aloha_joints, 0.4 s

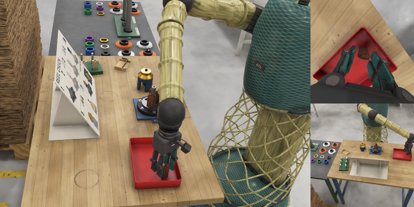R joints 109 -3 55 72 -58 -64 -38, 803 211 54, 0 1 -100, 98 18 0, 42. Torso joints 601. Camera 1306 866 906, -45 -67 -58, -86 50 10
[1.900, -0.055, 0.955, 1.259, -1.007, -1.116, -0.672, 0.38, 0.601]

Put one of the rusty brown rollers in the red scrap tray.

[1.919, -0.042, 0.982, 1.266, -1.008, -1.147, -0.669, 0.38, 0.601]
